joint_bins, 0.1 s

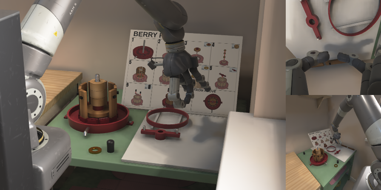R joints 22 35 -4 93 -28 58 -18, 580 -310 113, -4 -21 -98, 97 -25 1, 17, tips 0 -21 158, 30 116 165, 0 19 160, -30 125 157. Torso joints 694. Base. Camera -818 -510 683, 91 22 -36, 24 -97 1

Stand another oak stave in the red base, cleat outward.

139 132 131 127 131 121 113 29 128 128 128 128 128 128 128 128 128 128 128 128 128 128 128 128
